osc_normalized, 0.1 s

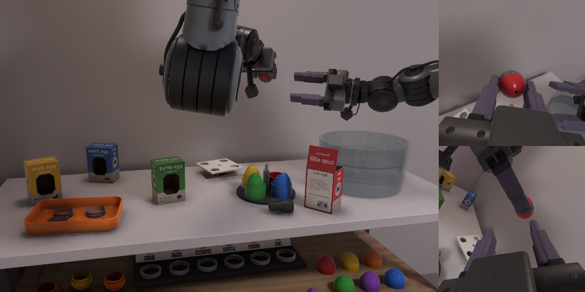R 451 -16 258, 50 86 5, 54 -35 77, 54. L 491 60 294, 77 -53 -36, -57 -82 0, 41. Base. Camera -522 402 371, 95 -21 -25, -21 -98 0

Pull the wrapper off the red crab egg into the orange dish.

[0.072, 0.030, 0.024, -0.002, -0.027, 0.015, -0.15, 0.000, 0.000, 0.000, 0.000, 0.000, 0.000, 0.19, 0.000, 0.000, 0.000]
